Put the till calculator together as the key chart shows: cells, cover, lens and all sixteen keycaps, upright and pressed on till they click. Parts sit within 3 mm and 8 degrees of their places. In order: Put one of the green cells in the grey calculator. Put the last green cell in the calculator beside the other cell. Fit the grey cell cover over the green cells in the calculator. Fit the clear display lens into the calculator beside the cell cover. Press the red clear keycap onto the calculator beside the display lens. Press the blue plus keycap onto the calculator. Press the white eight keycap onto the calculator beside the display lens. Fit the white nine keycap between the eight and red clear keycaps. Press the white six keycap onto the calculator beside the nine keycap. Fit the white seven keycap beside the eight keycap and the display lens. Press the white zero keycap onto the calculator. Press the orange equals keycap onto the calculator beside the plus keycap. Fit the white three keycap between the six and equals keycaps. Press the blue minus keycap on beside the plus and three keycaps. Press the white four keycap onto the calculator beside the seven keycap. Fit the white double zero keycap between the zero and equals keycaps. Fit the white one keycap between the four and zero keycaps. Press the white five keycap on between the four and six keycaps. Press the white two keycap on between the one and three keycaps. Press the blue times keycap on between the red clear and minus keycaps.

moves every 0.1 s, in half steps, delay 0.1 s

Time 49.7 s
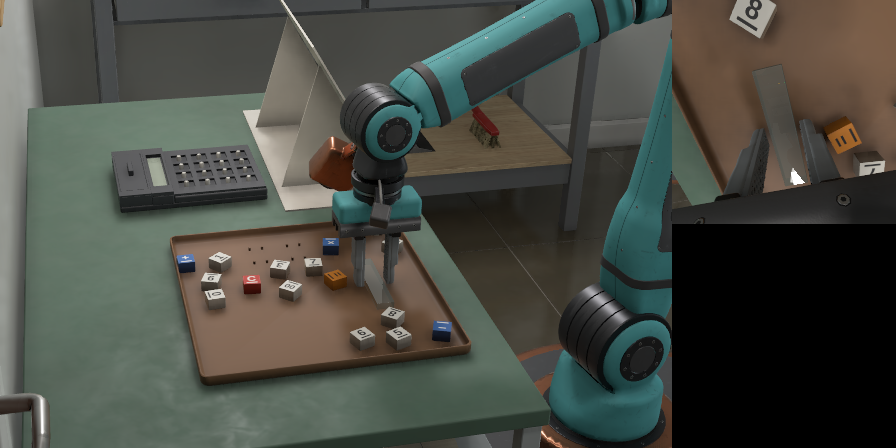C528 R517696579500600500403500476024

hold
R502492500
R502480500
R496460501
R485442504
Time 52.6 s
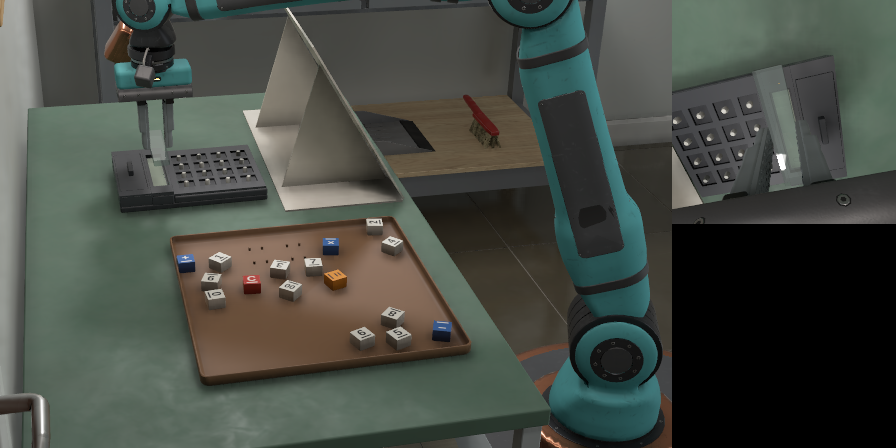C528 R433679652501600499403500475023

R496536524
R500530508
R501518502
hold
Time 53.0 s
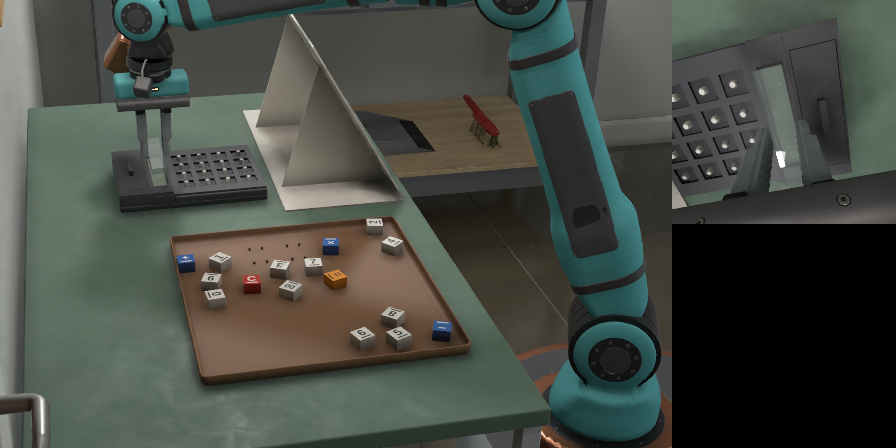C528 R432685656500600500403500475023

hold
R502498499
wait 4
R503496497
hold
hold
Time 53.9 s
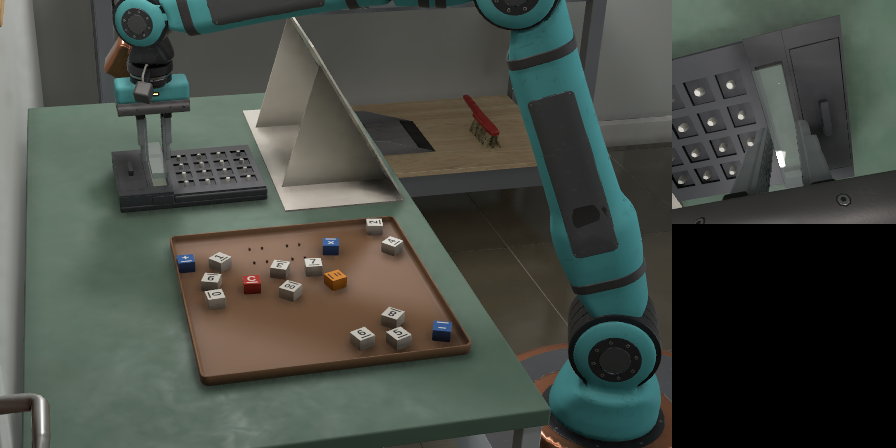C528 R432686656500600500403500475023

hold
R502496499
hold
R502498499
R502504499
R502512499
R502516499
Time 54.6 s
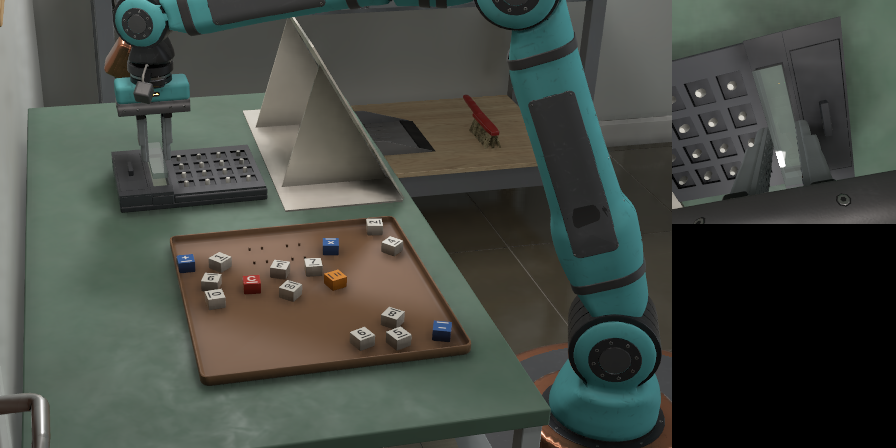C528 R432686656500600500403500475023

R502514499
R502510499
R502506499
R502506499
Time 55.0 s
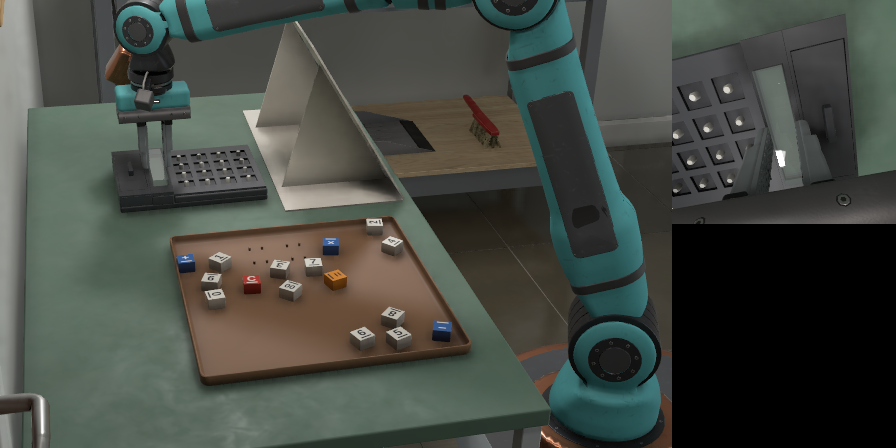C528 R432689656500600500403500475023

R500506498
hold
hold
R502508499
R502514499
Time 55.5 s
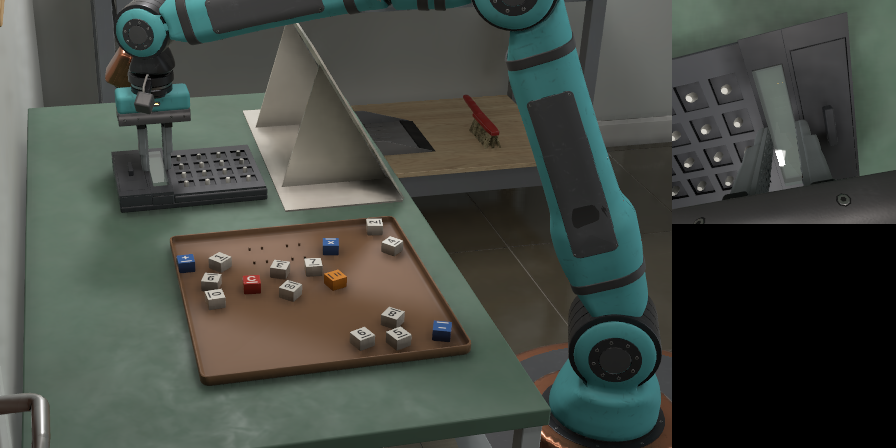C528 R432690656500600500403500475023

R502520499
R502524499
R502524499
hold
R502514499
R502506499
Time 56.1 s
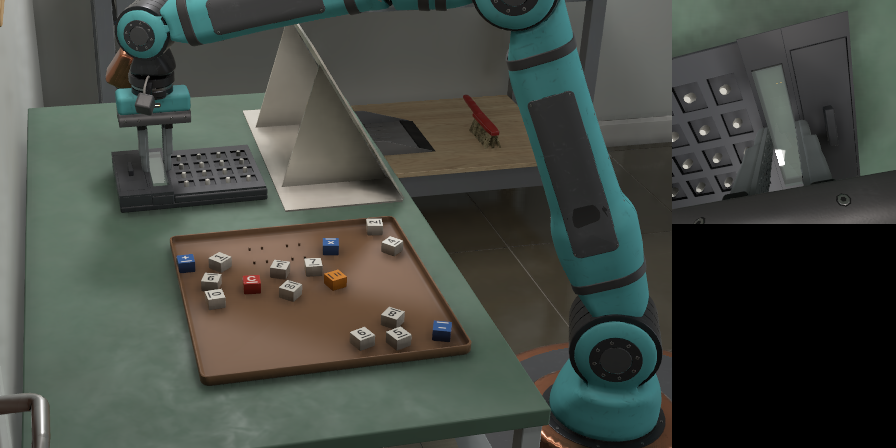C528 R432690656500600500403500475023

R502498499500500500500
R502494499
R503492497
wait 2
R502492499500500500510
R502492499500500500508
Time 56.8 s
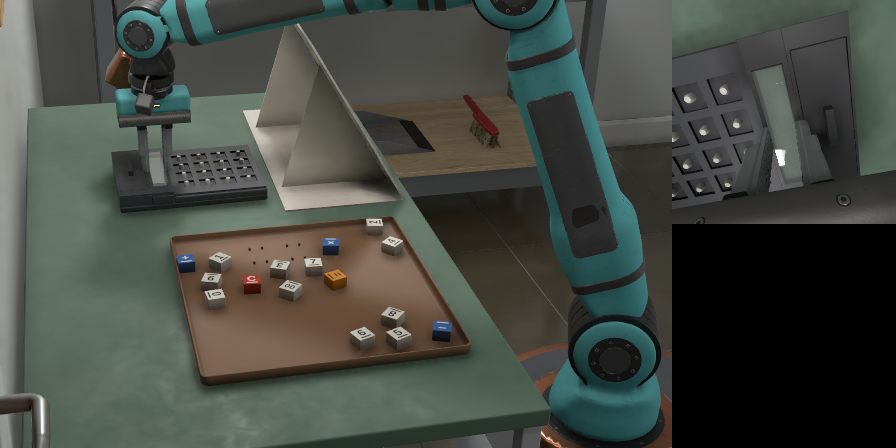C528 R432690656500600500403500475023

hold
hold
R502496499
R504490499
R512482503
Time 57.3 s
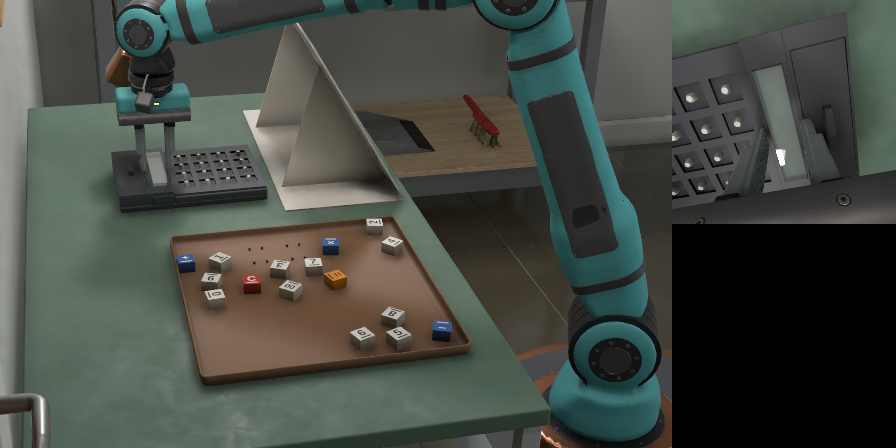C528 R432690656500600500403500475031

R525480506
R541482510
R551488511
R551494511
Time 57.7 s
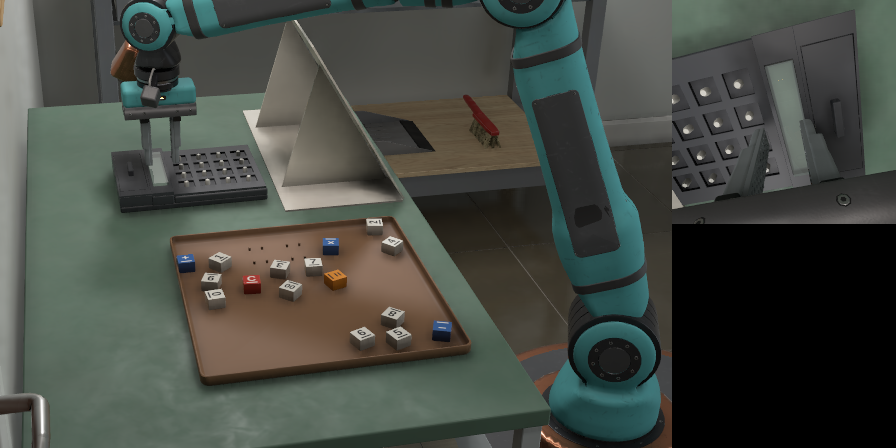C528 R436687657500600500403500475031

R542504506
R528510505
R516514502
R506516500
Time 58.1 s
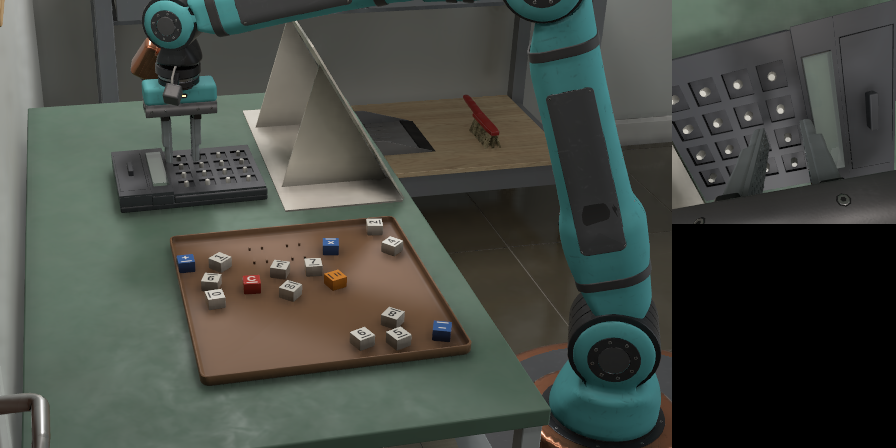C528 R443688659500600500403500475031

R502514499
R502512499
R502508499
R502504499
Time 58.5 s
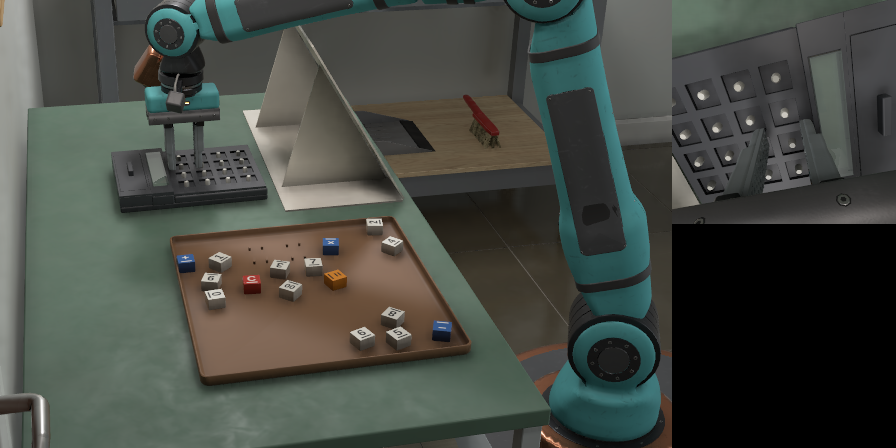C528 R443691659500600500403500475031

hold
hold
R502498499
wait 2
R499496498
R495496497
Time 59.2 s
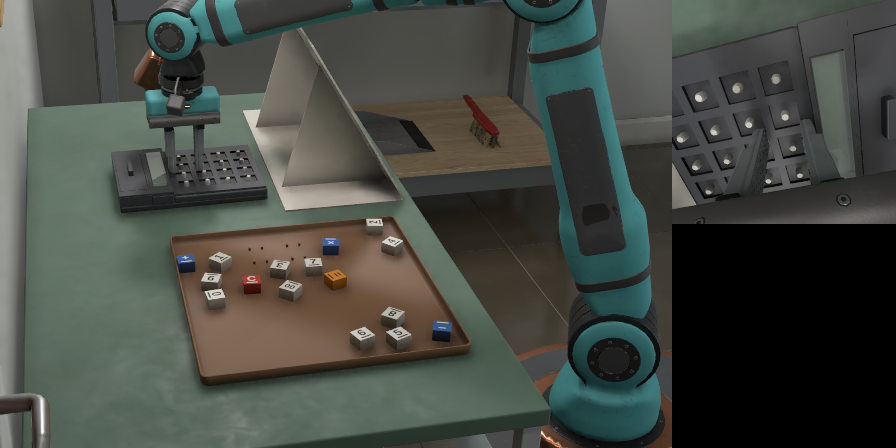C528 R443692659500600500403500475031

R487496495
R483498494
R477498492
R471498491
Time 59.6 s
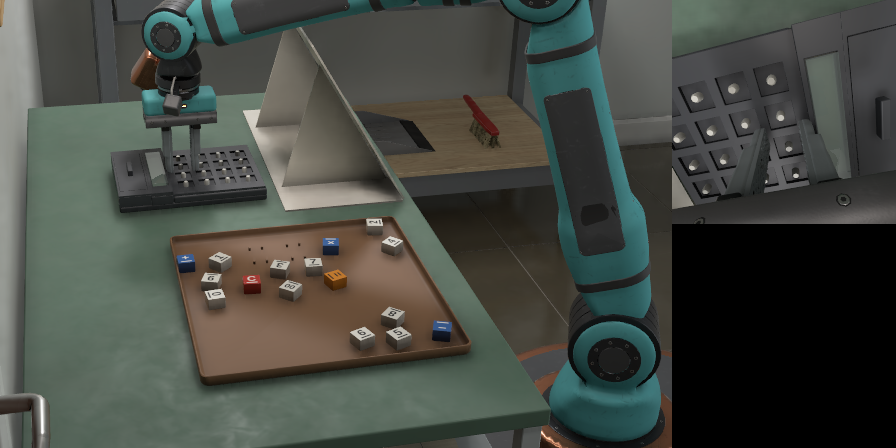C528 R442692659500600500403500475029

R466498489
R464498489
R468498490
R471498491
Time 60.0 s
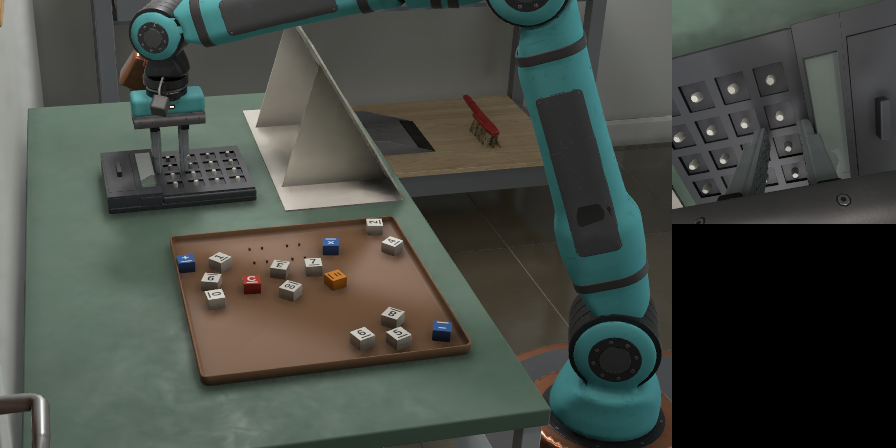C528 R437691657501600500403501475028

R479498493
R485498494
R493494496
R499490498
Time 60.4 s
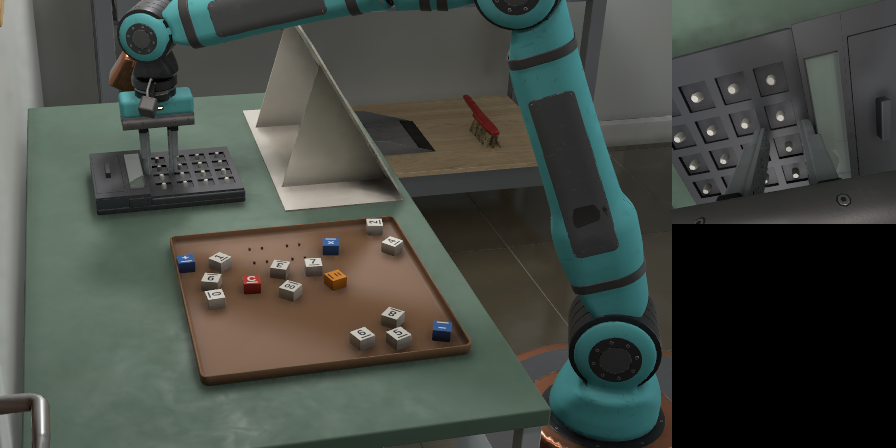C528 R433692656501600500403501475029

R502480499
R504472499
R504472499
hold
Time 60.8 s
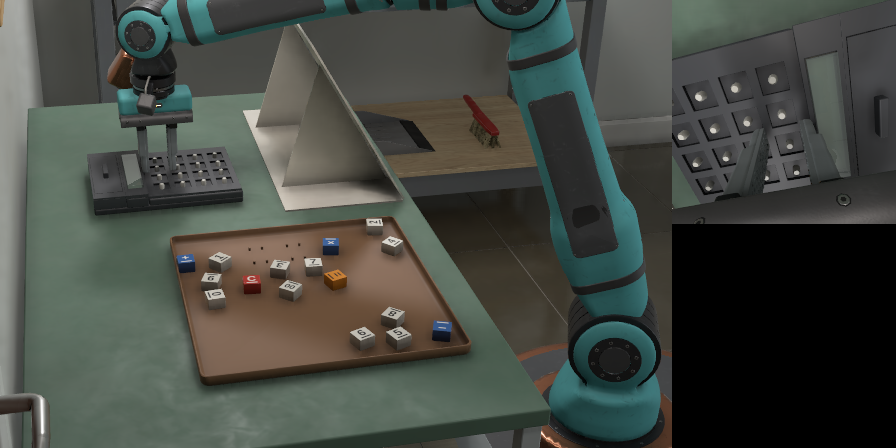C528 R433689656500600500403500475031

hold
hold
R502486499
R505472495
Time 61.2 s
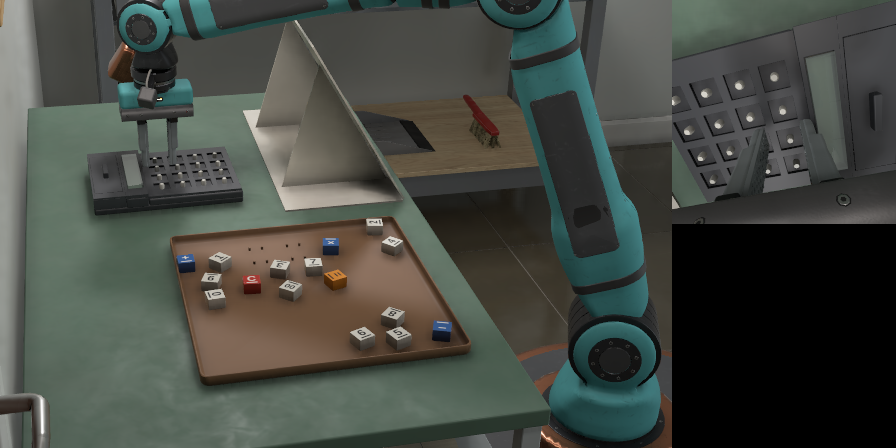C528 R433688656500600500403500475031

R511454480
R522446462500502500500
R533444436
R544450416500504500500
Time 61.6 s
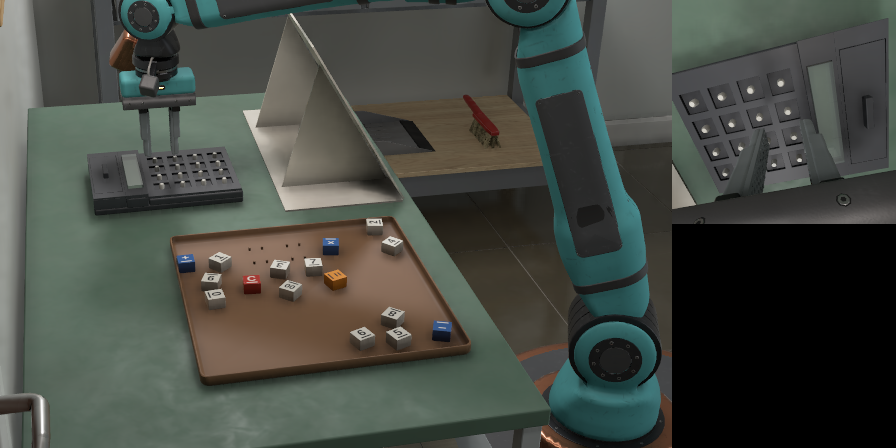C528 R435681653500600500403500476031

R554462398500504500500
R560474389500504500500
R562486383500504500500
R564492381500504500500
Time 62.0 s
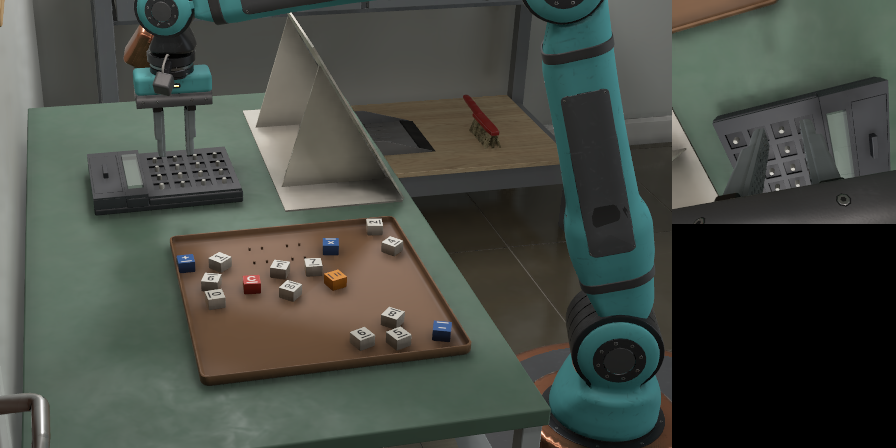C528 R444675636500600500402500478031

R564496379498504500500
R565496379498504500500
R564498381498504500500
R563498380500504500500
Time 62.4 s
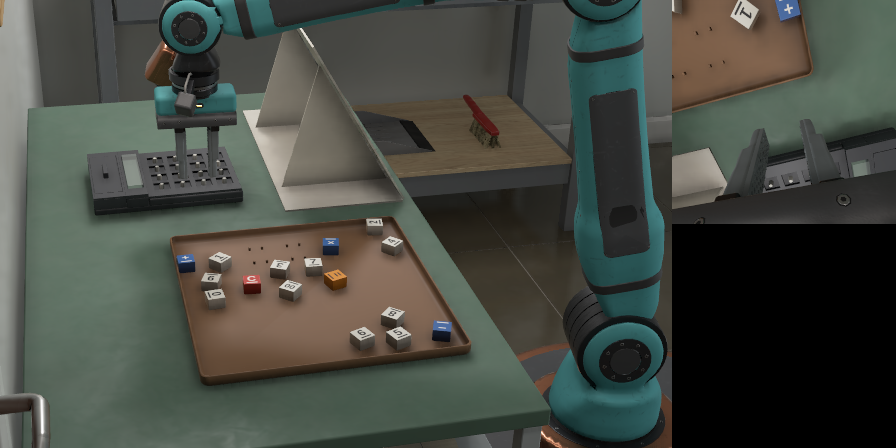C528 R455675615500600500402500481031

R564502380498504500500
R563508382498504500500
R559518387498504500500
R555528394498504500500
